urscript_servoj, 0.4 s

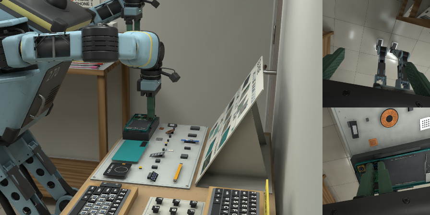R joints 128 24 -105 106 -84 77 81, 458 -73 906, 0 0 -100, -1 -100 0, 8. L joints 140 57 -77 131 122 -105 80, 329 231 1105, 0 0 -100, 0 -100 0, 110. Torso joints 400. Base. Camera 757 -1616 1405, -16 94 -29, 98 17 1
servoj([2.2281, 0.4254, -1.8388, 1.8559, -1.4665, 1.3416, 1.4086]) # right
rq_move(237) # right
servoj([2.4506, 0.9914, -1.3454, 2.2861, 2.1242, -1.8302, 1.3943]) # left
rq_move(0) # left
set_torso([0.400])
set_base([0.000, 0.000, 0.0000])

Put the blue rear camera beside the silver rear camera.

servoj([2.2197, 0.4237, -1.8436, 1.8539, -1.4756, 1.3357, 1.4094]) # right
rq_move(243) # right
set_base([0.000, 0.000, 0.0003])
